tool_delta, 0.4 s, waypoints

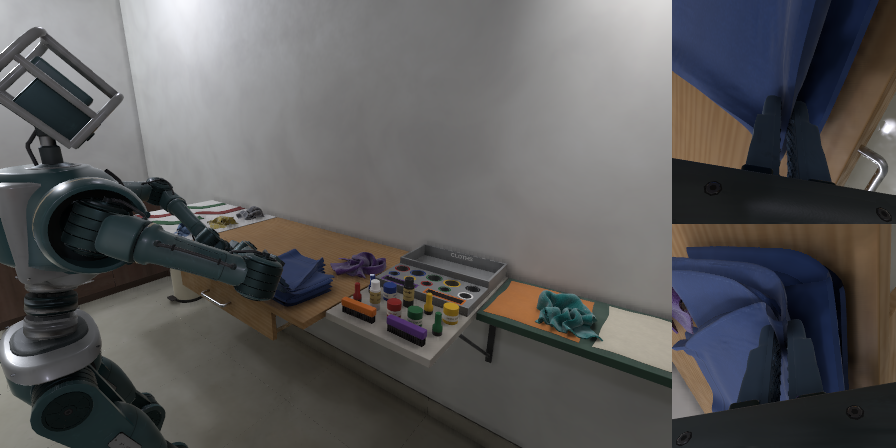R -178 525 1044, 43 76 49, -50 65 -57, 7. L -332 527 1179, 42 77 49, -51 64 -57, 7. Base. Camera 1403, 0 29 96, 100 1 0

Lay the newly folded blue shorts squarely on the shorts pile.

R501500498499500500501 L499502502499500500497 B500500500
